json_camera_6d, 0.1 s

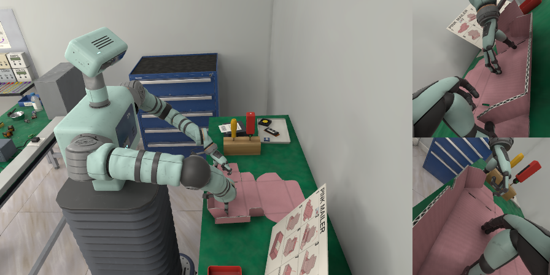R 99 277 1219, 8 82 57, 32 -56 76, 81, tips 13 -11 103, 17 89 104, 4 89 105. L 81 169 1338, 22 87 43, -75 -13 65, 31, tips 13 -9 91, 13 -70 92, 6 -36 62. Base. Camera 1745, -6 -84 -55
{"right": {"position": [0.099, 0.277, 1.219], "rotation": [-0.943, -0.120, 0.310, 0.322, -0.559, 0.764], "gripper": 0.081, "thumb": [0.013, -0.011, 0.103], "index": [0.017, 0.089, 0.104], "middle": [0.004, 0.089, 0.105]}, "left": {"position": [0.081, 0.169, 1.338], "rotation": [-0.627, 0.467, -0.624, -0.746, -0.128, 0.653], "gripper": 0.031, "thumb": [0.013, -0.009, 0.091], "index": [0.013, -0.070, 0.092], "middle": [0.006, -0.036, 0.062]}, "base": [0.000, 0.000, 0.000]}

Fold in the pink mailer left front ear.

{"right": {"position": [0.098, 0.286, 1.224], "rotation": [-0.945, -0.127, 0.302, 0.322, -0.532, 0.783], "gripper": 0.081, "thumb": [0.014, -0.008, 0.104], "index": [0.017, 0.089, 0.104], "middle": [0.004, 0.090, 0.107]}, "left": {"position": [0.084, 0.175, 1.326], "rotation": [-0.744, 0.405, -0.532, -0.645, -0.229, 0.729], "gripper": 0.032, "thumb": [0.013, -0.009, 0.091], "index": [0.013, -0.070, 0.092], "middle": [0.006, -0.037, 0.062]}, "base": [0.000, 0.000, 0.000]}
